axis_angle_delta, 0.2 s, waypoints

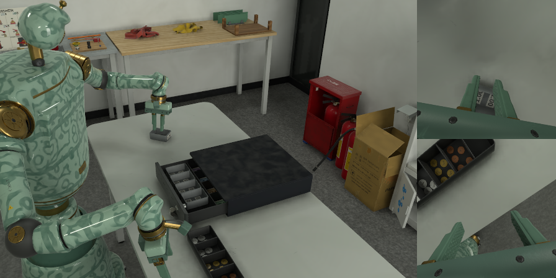R 539 -382 887, 21 3 -98, 16 -99 0, 80. L 326 426 843, -4 -17 -98, -99 12 2, 24. Base. Camera 734 -1099 1713, -10 85 -51, 99 12 0

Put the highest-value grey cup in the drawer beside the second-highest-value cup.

right position: 0.0 0.0 0.0; rotation: -0.90 0.20 -0.39 0.1
left position: -2.2 4.7 -0.5; rotation: -0.25 0.10 -0.96 4.2
base: 0.0 0.0 0.0
